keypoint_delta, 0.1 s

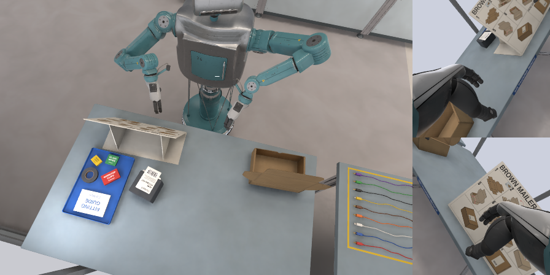R -210 1043 635, 0 100 -1, 11 -1 -99, 70, tips 15 4 124, 21 89 125, 4 90 125. L 160 1042 543, 0 100 -1, 56 1 83, 70, tips 15 -4 124, 21 -89 125, 4 -90 126. Base. Camera 2056, 3 92 40, 100 -3 0

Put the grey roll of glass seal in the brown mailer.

R500500499500500505501500497t500500500i500500500m500500500 L500500499503501505498500497t500499500i500501500m500499500 B498439499
